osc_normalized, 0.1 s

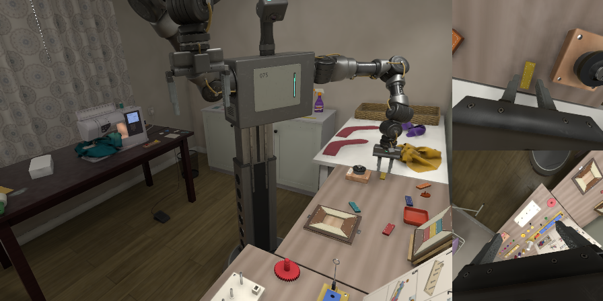R 482 -413 549, 0 0 -100, 0 100 0, 110. L 251 519 40, 0 0 -100, -82 -57 0, 34. Base. Camera 1072 -565 680, -87 30 -38, 35 93 -8

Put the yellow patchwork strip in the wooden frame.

[0.000, 0.000, 0.000, 0.000, 0.000, 0.000, -1.00, 0.003, 0.000, -0.016, 0.000, 0.000, 0.000, 0.38, 0.000, 0.000, 0.000]
